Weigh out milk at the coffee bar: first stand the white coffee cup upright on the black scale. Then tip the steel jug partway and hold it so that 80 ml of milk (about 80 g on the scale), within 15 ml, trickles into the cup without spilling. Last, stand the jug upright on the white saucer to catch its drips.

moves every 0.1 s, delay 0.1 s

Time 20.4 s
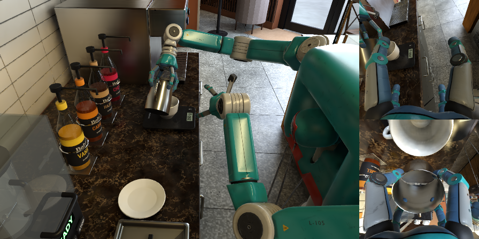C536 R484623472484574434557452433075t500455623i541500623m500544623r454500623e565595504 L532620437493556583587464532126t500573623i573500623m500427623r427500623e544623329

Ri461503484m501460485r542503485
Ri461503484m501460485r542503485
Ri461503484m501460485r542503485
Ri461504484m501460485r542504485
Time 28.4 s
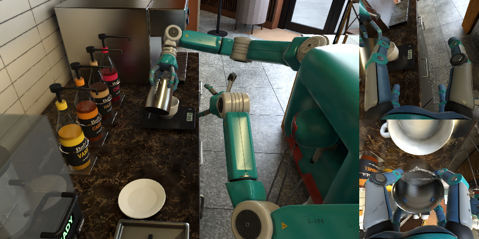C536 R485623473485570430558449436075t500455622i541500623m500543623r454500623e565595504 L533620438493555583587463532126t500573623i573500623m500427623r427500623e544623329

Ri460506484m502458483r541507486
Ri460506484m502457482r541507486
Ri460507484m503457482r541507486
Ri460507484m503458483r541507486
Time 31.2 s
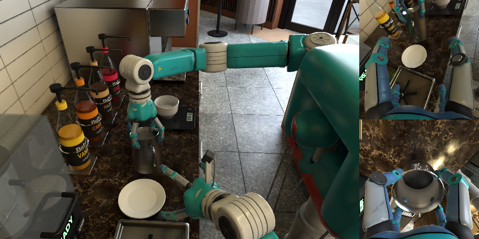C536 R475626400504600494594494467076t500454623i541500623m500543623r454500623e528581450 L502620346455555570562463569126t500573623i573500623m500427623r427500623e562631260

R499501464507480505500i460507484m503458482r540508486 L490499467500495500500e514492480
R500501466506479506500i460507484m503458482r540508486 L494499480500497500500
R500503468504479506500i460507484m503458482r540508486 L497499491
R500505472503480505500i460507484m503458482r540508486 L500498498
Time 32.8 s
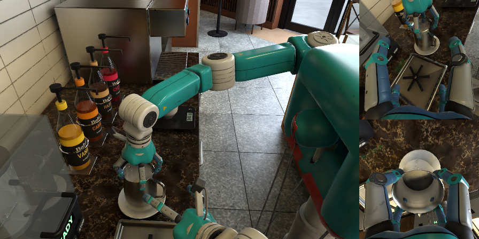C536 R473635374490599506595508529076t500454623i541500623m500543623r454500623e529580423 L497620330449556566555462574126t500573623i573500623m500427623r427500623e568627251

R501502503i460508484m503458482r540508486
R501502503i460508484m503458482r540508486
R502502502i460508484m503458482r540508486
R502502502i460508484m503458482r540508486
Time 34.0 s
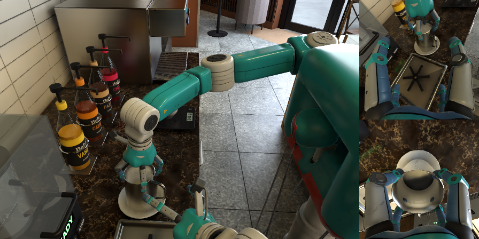C536 R473638376490599506595508530076t500454623i541500623m500543623r454500623e529582425 L497620330449556566555462574126t500573623i573500623m500427623r427500623e568627251

Ri460508484m503459483r540508486
R501499500t500511499i476503494m502475494r524503495
Rt500501500i498501500m500497500r502501500
R501498500t500499500i501500500m500501500r499500500
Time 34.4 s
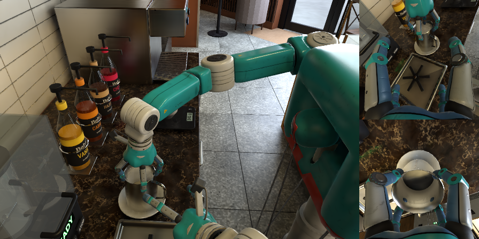C536 R473638376490599506595508529076t500454623i541500623m500543623r453500623e529582425 L497620330449556566555462574126t500573623i573500623m500427623r427500623e568627251

Rt500498500i502500500m500502500r498500500
Rt500497500i503500500m500503500r497500500
Rt500494500i510500500m500508500r494500500
Rt500487500i516500500m500513500r488500500
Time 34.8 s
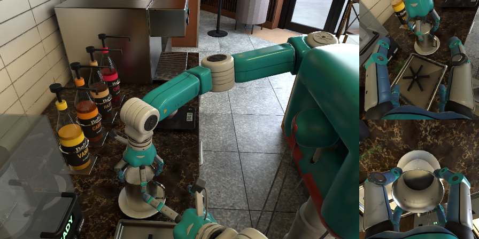C536 R473638376490599506595508529081t500451623i543500623m500546623r451500623e529582424 L497620330449556566555462574126t500573623i573500623m500427623r427500623e568627251

Ri513500500m500511500r491500500
Rt500495500r495500500
hold
Rt500502500
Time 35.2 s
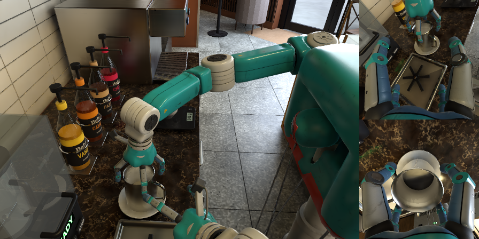C536 R473638376490599506595508530105t500439623i557500623m500557623r441500623e529582425 L497620330449555566555462574126t500573623i573500623m500427623r427500623e568627251

hold
R502495500
R502487501
R503478501
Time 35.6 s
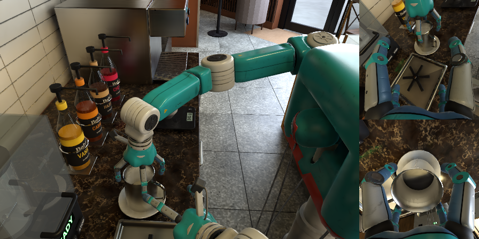C536 R473637376490599506595508530104t500441623i558500623m500559623r441500623e529581425 L497620330449556566555462574126t500573623i573500623m500427623r427500623e568627251

R504471501
R509469503500500502500
R518469508498500506500
R526472513496500509500
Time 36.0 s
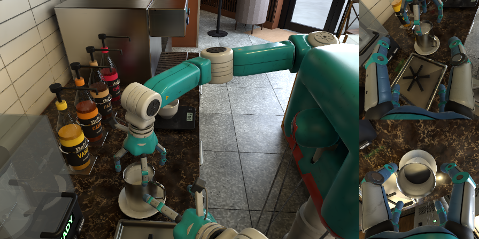C536 R475627376489599506595509529104t500441623i558500623m500559623r441500623e528576429 L497620329449555566555462574126t500573623i573500623m500427623r427500623e568627251

R533478517495500511500
R536484517494500512500
R538487517494500512500
R538488517494500512500
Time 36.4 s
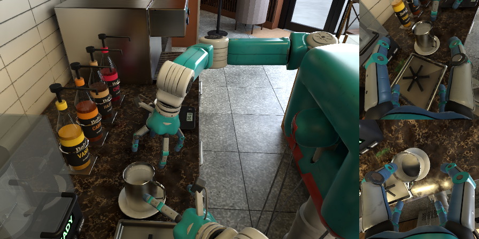C536 R487618383473596498592527528104t500441623i558500623m500559623r441500623e528575451 L497620330449555566555462574126t500573623i573500623m500427623r427500623e568627251

R533489514495500511500
R524491510496500508500
R514495505498500504500
R506497502
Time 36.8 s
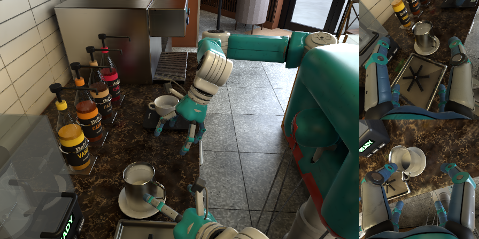C536 R500613389458590491587543525104t500441623i558500623m500559623r441500623e531576465 L497620330449555566555462574126t500573623i573500623m500427623r427500623e568627251

hold
hold
hold
hold
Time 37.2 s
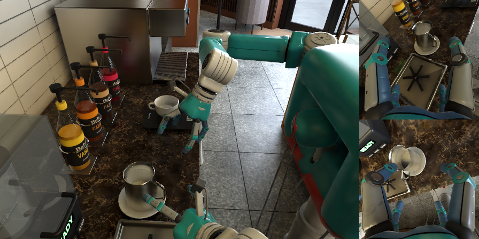C536 R501613389457590490586544525104t500441623i558500623m500559623r441500623e531576466 L497620330449556566555462574126t500573623i573500623m500427623r427500623e568627251

hold
hold
hold
hold
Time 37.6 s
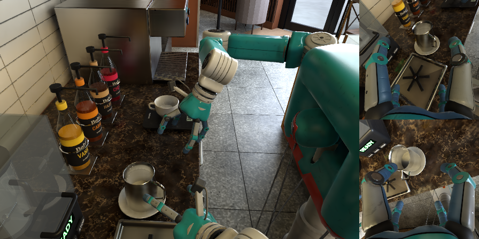C536 R501613389457590490586544525104t500441623i558500623m500559623r441500623e531576466 L497620330449555566555462574126t500573623i573500623m500427623r427500623e568627251

hold
hold
hold
hold
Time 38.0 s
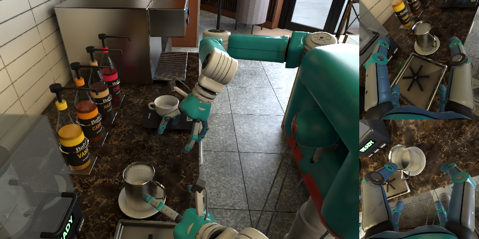C536 R501613389457590490586544525104t500441623i558500623m500559623r441500623e531576466 L497620330449555566555462574126t500573623i573500623m500427623r427500623e568627251

hold
hold
hold
hold
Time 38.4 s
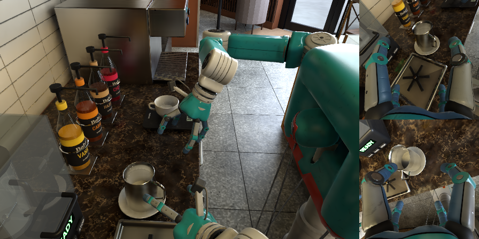C536 R501613389457590490586544525104t500441623i558500623m500559623r441500623e531576466 L497620330449555566555462574126t500573623i573500623m500427623r427500623e568627251

done
